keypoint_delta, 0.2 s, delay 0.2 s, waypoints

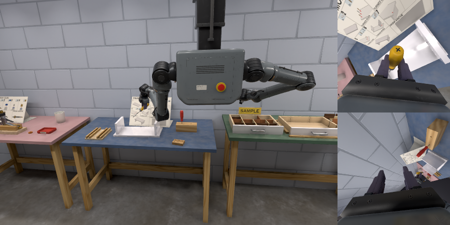R 408 384 1516, -56 18 81, -38 81 -45, 50. L -236 499 1662, -13 87 48, 51 48 -71, 26. Base. Camera 748, -1 32 95, 100 4 0

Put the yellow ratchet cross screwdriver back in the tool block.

R500499501500501500500501500 L499499500487488518514513480 B492500437
